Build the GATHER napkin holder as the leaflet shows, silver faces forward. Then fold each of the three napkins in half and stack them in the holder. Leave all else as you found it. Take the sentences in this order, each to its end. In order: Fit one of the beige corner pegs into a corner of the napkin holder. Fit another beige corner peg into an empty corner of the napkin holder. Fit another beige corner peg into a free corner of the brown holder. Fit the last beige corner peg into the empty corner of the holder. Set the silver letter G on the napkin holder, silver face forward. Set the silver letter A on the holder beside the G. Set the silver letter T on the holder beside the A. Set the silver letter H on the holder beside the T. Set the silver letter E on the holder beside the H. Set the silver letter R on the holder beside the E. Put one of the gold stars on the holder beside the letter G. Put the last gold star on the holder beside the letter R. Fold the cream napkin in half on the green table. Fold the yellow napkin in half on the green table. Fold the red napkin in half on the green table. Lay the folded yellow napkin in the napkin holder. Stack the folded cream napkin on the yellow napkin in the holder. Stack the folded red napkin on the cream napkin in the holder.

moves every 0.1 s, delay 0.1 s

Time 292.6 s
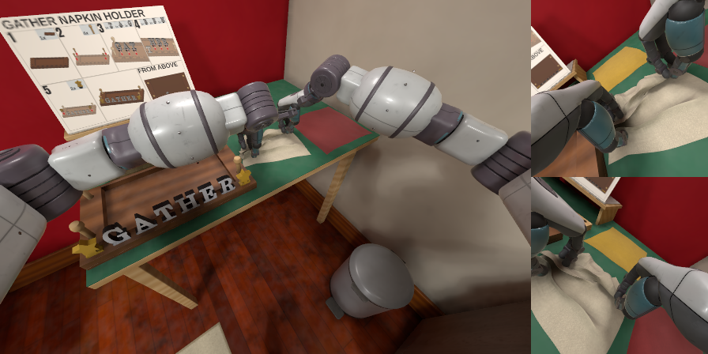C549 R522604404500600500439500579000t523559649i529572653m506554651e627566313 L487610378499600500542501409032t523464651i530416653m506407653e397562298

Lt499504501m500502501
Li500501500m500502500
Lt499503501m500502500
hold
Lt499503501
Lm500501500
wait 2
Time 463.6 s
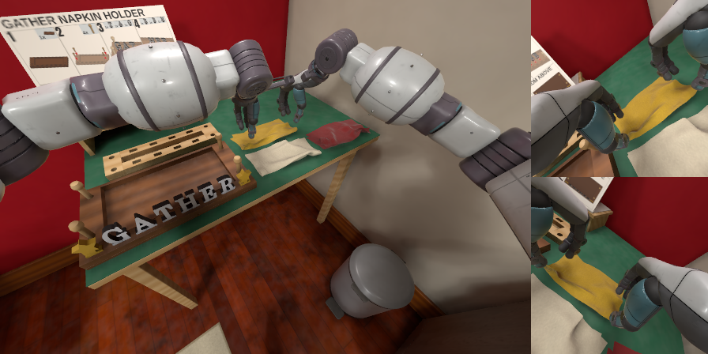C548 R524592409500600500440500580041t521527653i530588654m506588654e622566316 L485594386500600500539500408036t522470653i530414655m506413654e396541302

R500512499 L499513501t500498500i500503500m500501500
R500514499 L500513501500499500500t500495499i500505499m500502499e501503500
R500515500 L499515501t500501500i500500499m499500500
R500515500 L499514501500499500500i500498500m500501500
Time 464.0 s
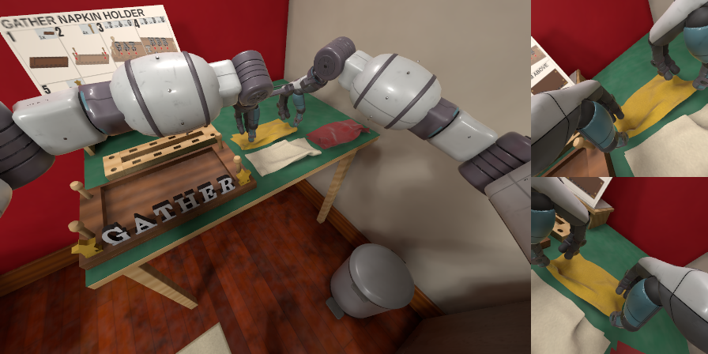C549 R524596409500600500440500580041t521527653i530588654m506588654e623568315 L485599386499600500540500408029t522466653i530418654m506415654e396543302

R500514500 L499515501
R501514500501500500500 L500514501500499500500
R501513500 L500513501
R500511500 L500511501500499500500
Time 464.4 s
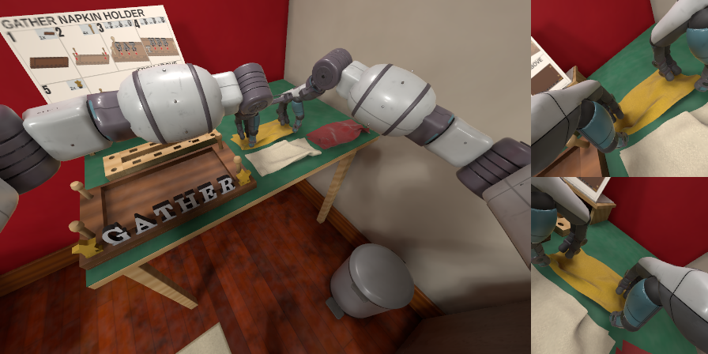C549 R524603409500600501440499580041t521527653i530588654m506588654e623571313 L485605387499600500541500409032t521468653i530416654m506416654e397547302

R499509500 L499509501
R500507500 L500507500
R500504500 L500504500
hold
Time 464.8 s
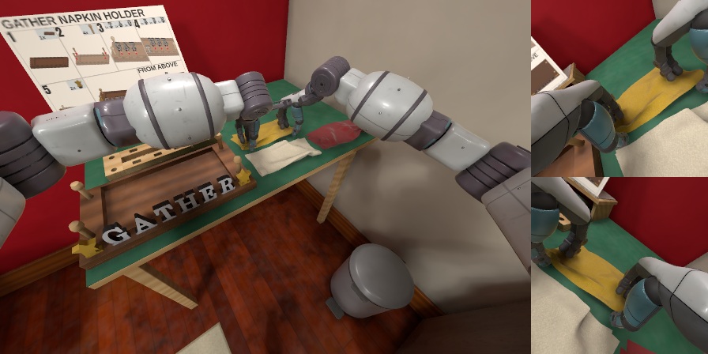C549 R524607409500600501440499580041t521527653i530588654m506588654e623572313 L485609387499600500542500409032t521468653i530416654m506416654e397549301

hold
hold
R500501500 L500501500
R501502500
R501502500 L500501500
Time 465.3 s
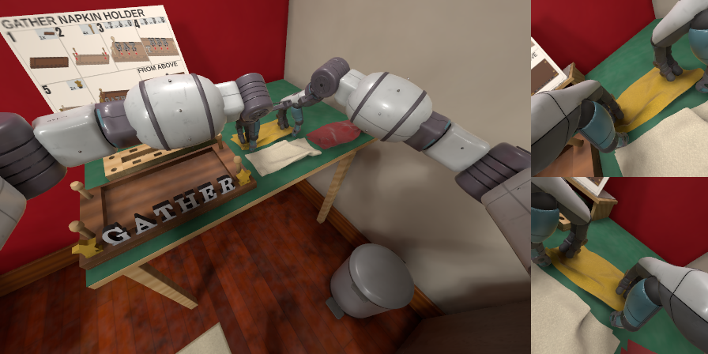C549 R524607409500600501440499580041t521527653i530588654m506588654e623573313 L485609387499600500542500409032t521468653i530416654m506416654e397549301

R500501500 L500501500
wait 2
R500501500 Li500499500
Lm500500501
hold
Li500499501
Rt500503500i500498500m500497500 Lt500498500i500502500m500503500
R501501499t500505500i500496500m500495500 L499501501t500496500i500505500m500505500
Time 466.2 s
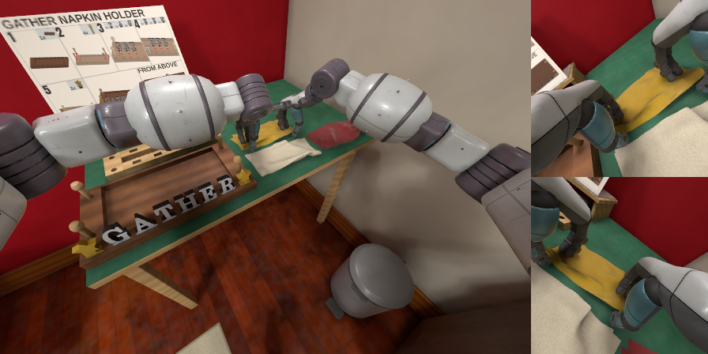C548 R524607409500600501440499580041t521527653i530588654m506588654e623573313 L485609387499600500542500409032t521468653i530415655m506416655e397549302

Rt500505500i500496500m500495500 L499501502i500505500m500505500
R502501498t500504500i500496500m500495500 L499501502t500497500i500505500m500505500e501497501
Rt500504500i500495500m500495500 L499501502t500497500i500505500m500505500
R501501498m500495500 L499501502t500497500i500505500m500505500
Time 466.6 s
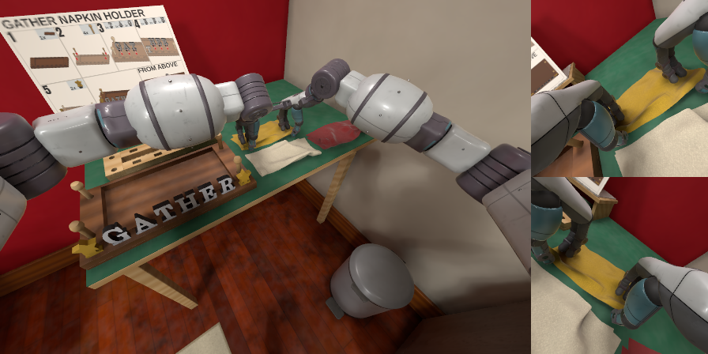C548 R525607409500600501440499580031t522533653i530585654m506583654e624573312 L484609388499600500542500409023t522464653i530421655m506421655e397549302

R501501499t500503500i500495500m500495500 L499501502t500497500i500505500m500505500
R501501499t500504500i500495500m500495500 L499501502t500497500i500506500m500505500
R501501498i500495500m500495500 L499501502t500496500i500506500m500505500
R501501498t500504500i500495500m500495500 L499501502i500506500m500505500
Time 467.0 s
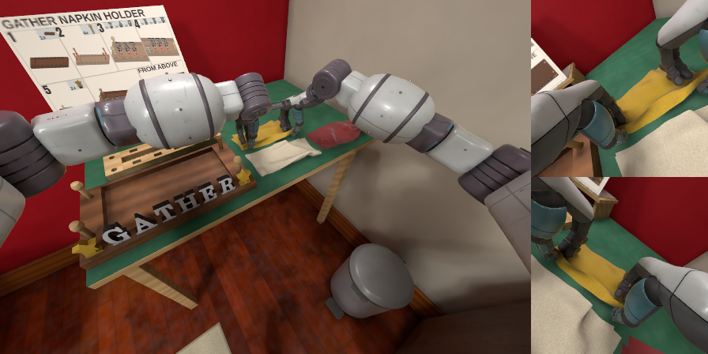C548 R525607408500600501440499580021t522537653i530579655m506576655e624573312 L484609389499600500542500409013t522461653i530427655m506428655e397549302

R501501498t500504500i500494500m500495500 L499501502t500496500i500507499m500505500
R501501499t500504500i500494500m500495500 L499501502t500496500i500507499m500505500
R502501499t500504500i500494500m500495500 L500501502t500495500i500506500m500505500
R502501499499500500500t500504500i500494500m500495500 Lt499499500i500505500m500506500
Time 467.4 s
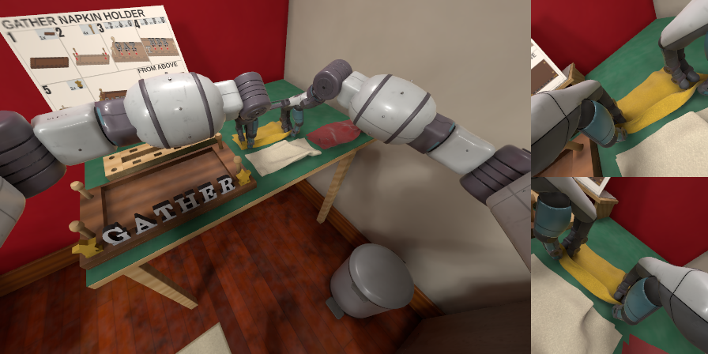C548 R526607407500600501440499580010t522542653i530573655m506570655e625573311 L484609389499600500542500409004t522458654i530435655m506434655e397549302

R501501499t499504500i500493500m500494500 L500501501t500495499i500502499m500502499
Rt499504500i500493499m500494500 Lt500490497i499505498m500503498
Rt500505500i500492498m500495499 Lt501484496i499506498m500504498
Rt500506500 Li500507497
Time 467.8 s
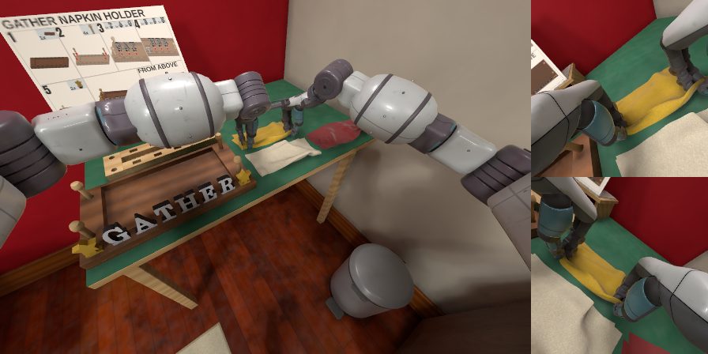C548 R526607407500600501440499580000t521545654i530567656m506564656e625573311 L484609390499600500542500409000t521458654i530440654m506437654e398549302

Rt500504499i500497499
Rt501509497i500494498m501495498 Lt501485495m500504498
Rt501514495i499491497m501493497
Rt502516495i499489496
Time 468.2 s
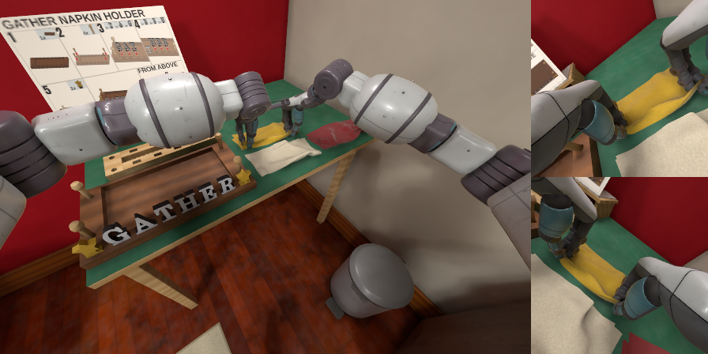C548 R526607407500600501440499580000t521545654i530565655m506563656e625573311 L484609390499600500542500409000t521456654i531438655m506438654e398549302

hold
Lt501485496
hold
R500501500 L500500501
R500498500 L500497501
R499494501e500494502 L500493500
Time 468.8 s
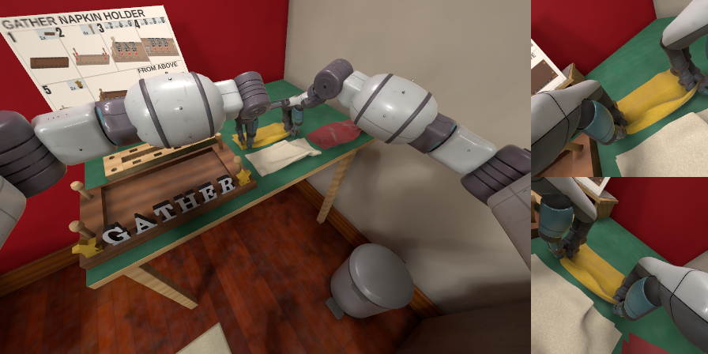C548 R526607407500600501440499580000t521546654i530564655m506562655e625573311 L484609390499600500542500409000t521455654i531438655m505438654e398549302

R499490503 L500490500
R498486504 L500487500
R497486504500501500500 L499485501
R496484505 L499483501
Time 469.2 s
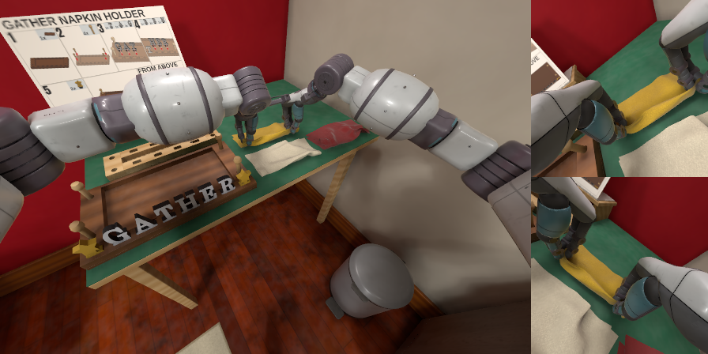C549 R526604408500600501440499580000t521546654i530564655m506561655e625571312 L484606390499600500542500409000t521455654i531438655m505438654e397547302

R495482506500501500500 L499481501e499488501
R495481506 L499480501e499487501
R495480506500501500500 L499479501e498487500
R495478507 L499479501499500499500
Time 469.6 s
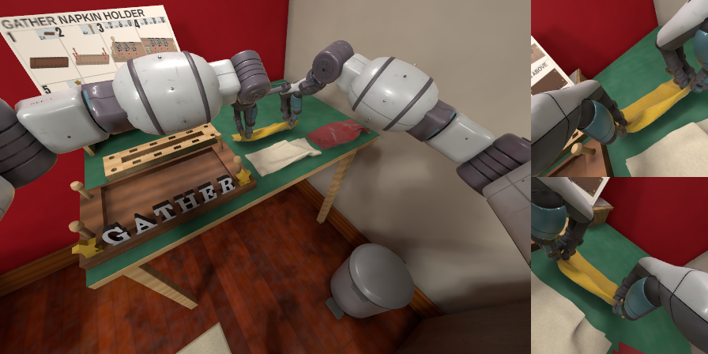C549 R524598410500600500441500581000t521546654i530564655m506561655e622568315 L483599390499600500542500409000t521455654i531438655m505438654e397543302

R495478507500501500500 L499478501
R495478506500502500500 L499478501
R497478505 L499478500
R498478504 L500478500e501486501
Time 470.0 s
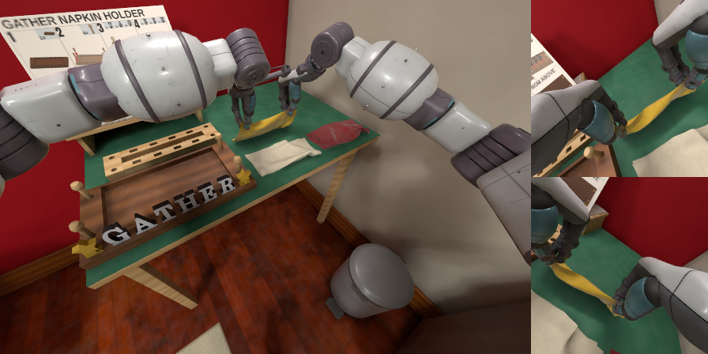C549 R522588413500600500443500582000t521546654i530564655m506561655e618565318 L483589390500600499542499409000t521455654i531438655m505438654e397539302

R498478503500501499500 L500478500
R498480501 L500480500
R498481501500501500500e497489505 L500482500
R499484502 L500484500
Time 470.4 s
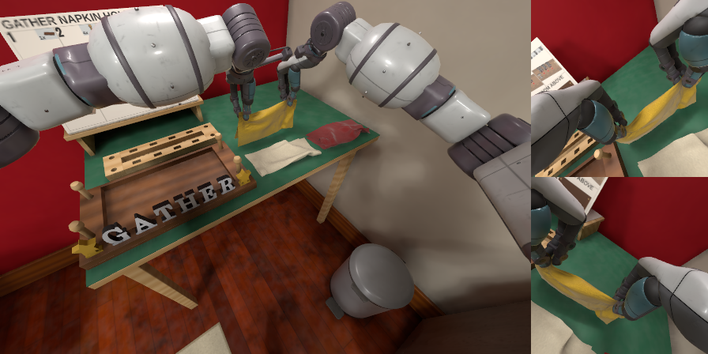C549 R521578414500600500444500583000t521546654i530564655m506561655e616562321 L483580391500600499542499409000t521455654i531438655m505438654e397534302

R500485502500501500500 L500485500
R500487501 L500487500
R500489501 L500490500
R499492501 L500493500
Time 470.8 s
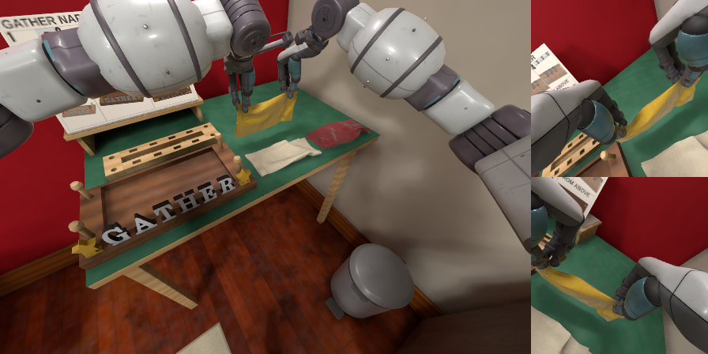C549 R521572414500600500445500584000t521546654i530564655m506561655e615558323 L483574390500600499542499409000t521455654i531438655m505438654e397531302

hold
hold
hold
hold
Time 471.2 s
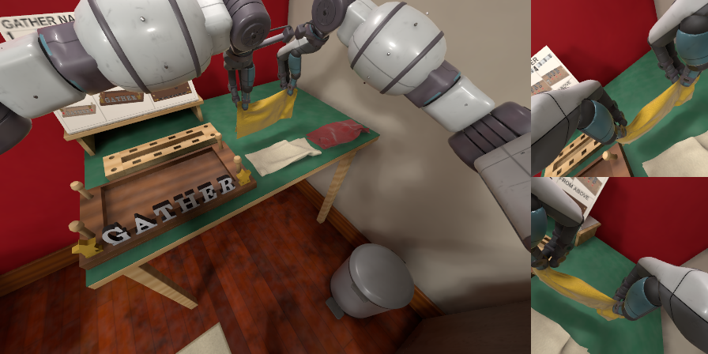C549 R520570415500600500445500584000t521546654i530564655m506561655e614557323 L483572390500600499542499409000t521455654i531438655m505438654e397530303

hold
hold
hold
hold
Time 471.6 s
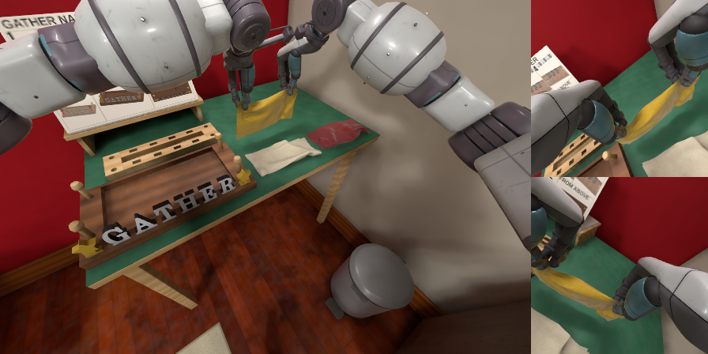C549 R520570415500600500445500584000t521546654i530564655m506561655e614557323 L483572390500600499542499409000t521455654i531438655m505438654e397530303

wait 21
R500495499 L500495500
R500490499 L500490499
R500486498 L500486498500501500500e499490499
R500485498 L500485497e498489498
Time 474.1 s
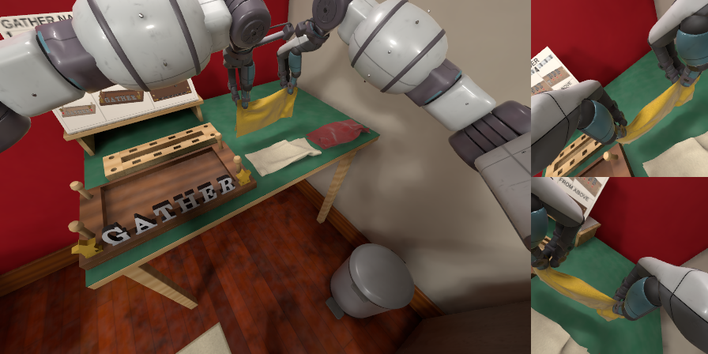C549 R520569414500600500445500584000t521546654i530564655m506561655e614557323 L483571390500600499542499409000t521455654i531438655m505438654e397529302

R499483498 L499482497500501500500
R498481498 L499481497500501500500
R497480495 L497480496500501500500
R496479493 L496480493500501500500
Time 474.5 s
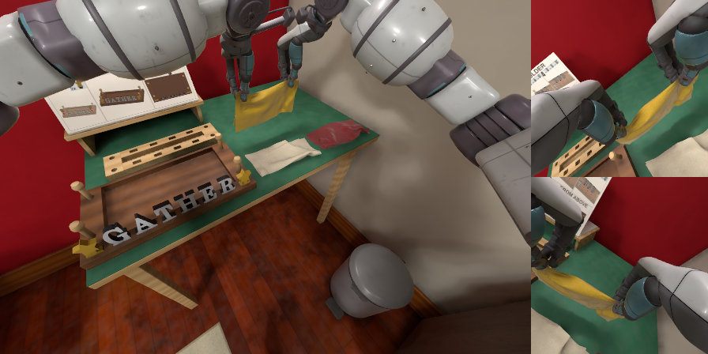C548 R520562414500600500445500584000t521546654i530564655m506561655e613554324 L482563389500600499540499409000t521455654i531438655m505438654e397525302

R492480489 L492481489500502500500
R488483485 L489484485e484491490
R484489482e497494503 L484489482500502500500e480493488
R482494480e497495502 L482494479e477497486
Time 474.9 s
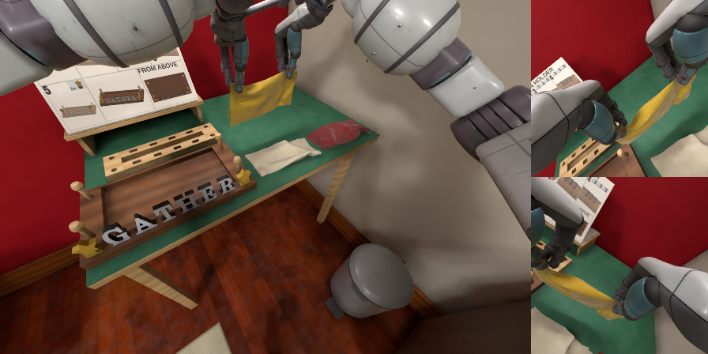C549 R517554409500600500445500584000t521546654i530564655m506561655e612551326 L479556385500600500538500408000t521455654i531438655m505438654e393522299

R481497478 L480497477500502500500
R480499476 L479499476500502500500
R479500475 L478501476499502500500
R477499474 L477500475499502500500
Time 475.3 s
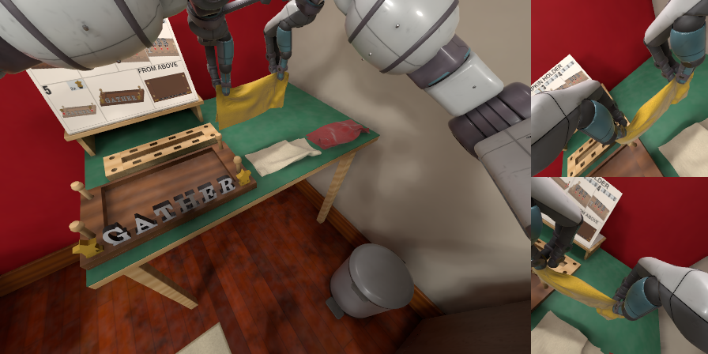C548 R509552400500600501445499584000t521546654i530564655m506561655e611550326 L471554376500600501536501407000t521455654i531438655m505438654e382522293

R476499474499501500500 L477499474499502500500e473501478
R476499473 L476499473499502500500e473498476
R476499472 L476499473499502500500
R476499472 L475499472499502500500
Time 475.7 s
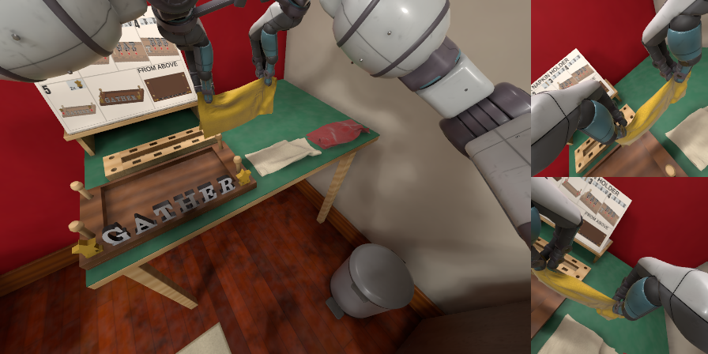C549 R500552389500600500446500584000t521546654i530564655m506561655e607551328 L462554365500600500533500406000t521455654i531438655m505438654e372522284

R475500472e487498506 L475500472499502500500
R475499472e488497506 L475500472500502500500
R475499471 L475499472500502500500
R475500471 L474499471499502500500
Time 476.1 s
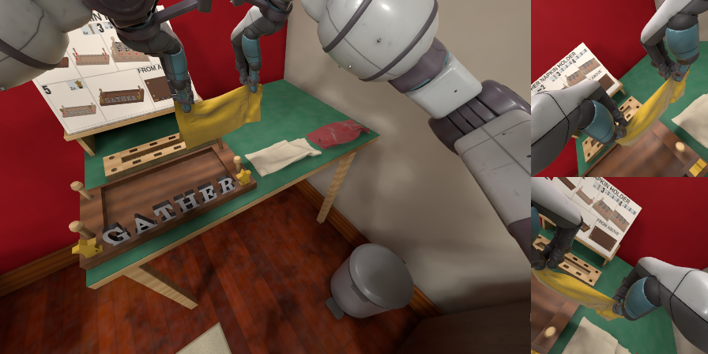C549 R489551378500600500446500584000t521546654i530564655m506561655e602550330 L452553354500600501530500405000t521455654i531438655m505438654e361524272

R474499471 L474500471499502500500e476501466
R474499471 L475500472499503500500e477501465
R475499471 L475499472e479502465
R476499472 L475499472499502500500e480503464
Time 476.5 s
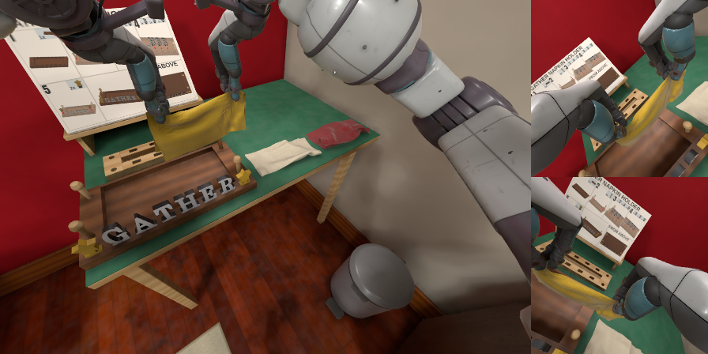C549 R479551366500600500446500584000t521546654i530564655m506561655e595550333 L441553342500600501527500404000t521455654i531438655m505438654e351525258

R477500472 L476501472500502500500e481503462
R477502472 L478502472500502500500e482502461
R478503472 L479503472499502500500
R481504472 L480504472499502500500
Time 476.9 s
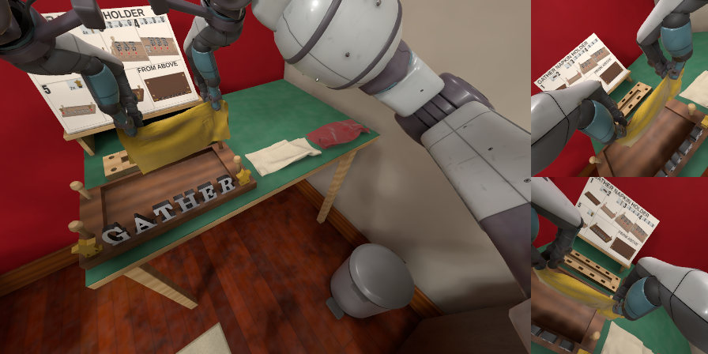C549 R469551354500600500446500584000t521546654i530564655m506561655e586549336 L431553330500600501524501403000t521455654i531438655m505438654e343526242

R482506472 L482506473499502500500
R483507474e482499504 L483507474500502500500
R485511476e488492503 L486511477500502500500
R489514479e496488502 L488515479500502500500
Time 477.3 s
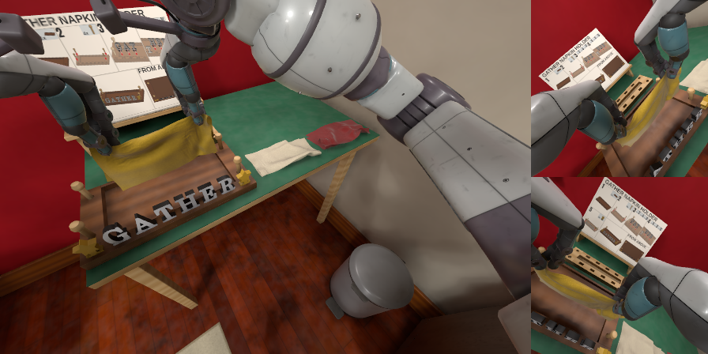C549 R461554343500600500446500584000t521546654i530564655m506561655e578550338 L423556319500600501521500402000t521455654i531438655m505438654e337529226

R493518483e500495501 L493519483499502500500
R497522487 L496522487
R500524492 L500523492500501500500
R501523495 L501523495500502500500
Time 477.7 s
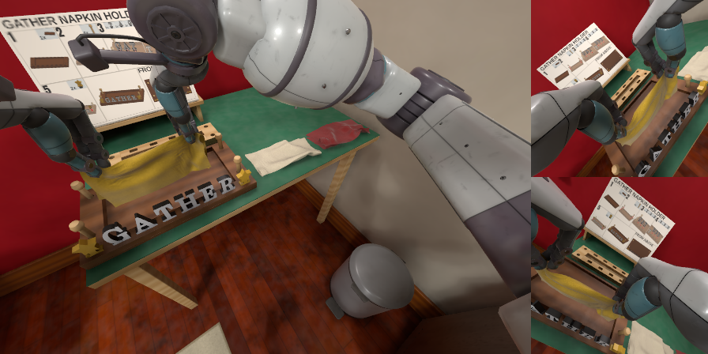C548 R458561335500600500446500584000t521546654i530564655m506561655e577548338 L420563311500600500519500402000t521455654i531438655m505438654e335531215

R502521496 L502521497
R502519496 L502520497
R502518498 L502518497500501500500
R502516498 L501516497e500501495
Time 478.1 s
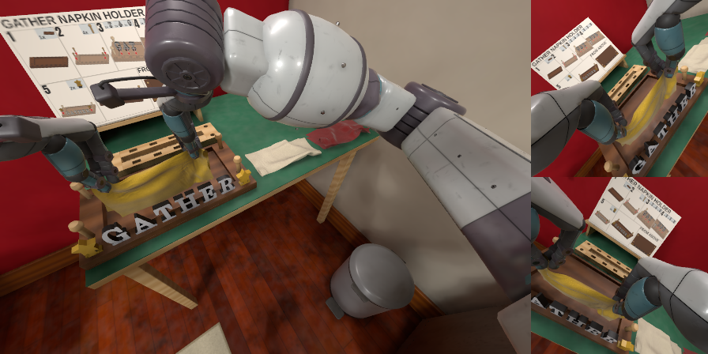C549 R458570333500600500446500584000t521546654i530564655m506561655e578554337 L421572309500600500517500401000t521455654i531438655m505438654e334534212

R502514498 L501513498
R502511498 L501511498500501500500
R501507499
hold
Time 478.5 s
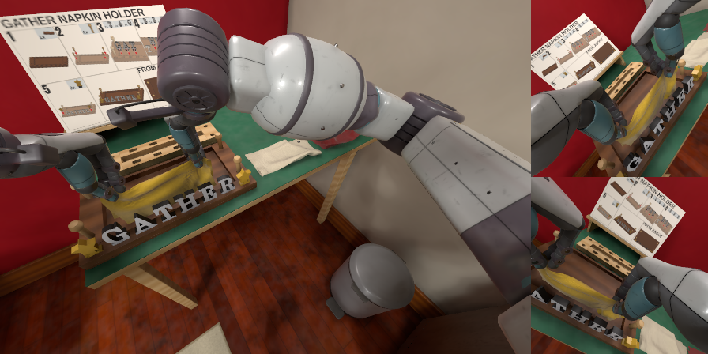C549 R459575332500600500446500584000t521546654i530564655m506561655e580558336 L421577308500600500516500401000t521455654i531438655m505438654e334535211

L500500500
hold
hold
hold
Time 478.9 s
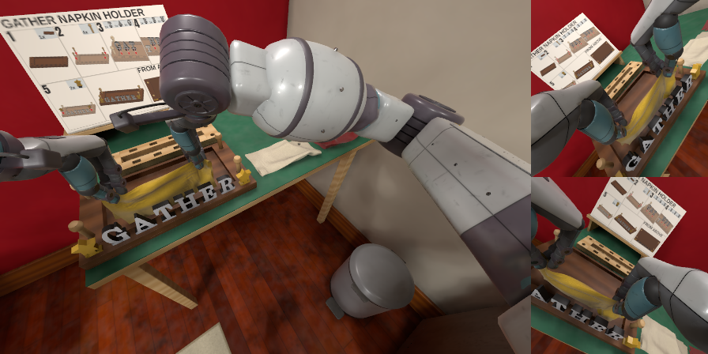C549 R459576332500600500446500584000t521546654i530564655m506561655e580558336 L421578308500600500515500401000t521455654i531438655m505438654e334535210

hold
hold
R499502500 L499502501500499500500
R499504501 L499505501
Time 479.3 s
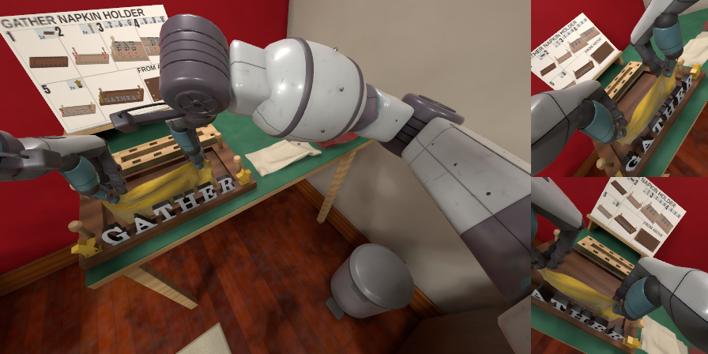C549 R459576332500600500446500584000t521546654i530564655m506561655e580558336 L421578308500600500515500401000t521455654i531438655m505438654e334535210

R498506503e501499499 L498507502500499500500
R498507505 L497507503500499500500
R497507506 L496507505500498500500
R496508506 L495507507500498500500
